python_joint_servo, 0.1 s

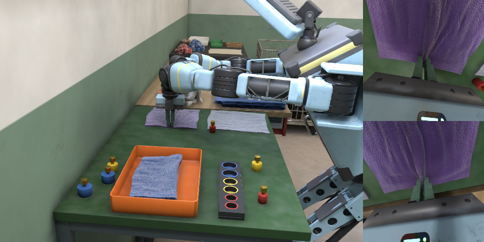R joints 107 31 -67 67 76 -96 119, 644 -250 16, 1 8 -100, 100 5 1, 6. L joints 124 -5 -101 44 -77 80 -39, 631 -27 16, 0 -7 -100, -100 -6 0, 6. Torso joints 336. Base. Camera 374 1363 530, 14 -93 -33, -99 -16 2
right.servo_j([1.869, 0.547, -1.161, 1.167, 1.320, -1.678, 2.074])
right.gripper.move(0.006)
left.servo_j([2.160, -0.086, -1.770, 0.761, -1.351, 1.403, -0.679])
left.gripper.move(0.006)
torso.move(0.336)
base.move(0.000, 0.000, 0.000)

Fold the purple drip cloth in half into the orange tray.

right.servo_j([1.864, 0.545, -1.162, 1.160, 1.317, -1.672, 2.069])
right.gripper.move(0.007)
left.servo_j([2.153, -0.089, -1.773, 0.754, -1.353, 1.399, -0.683])
left.gripper.move(0.007)
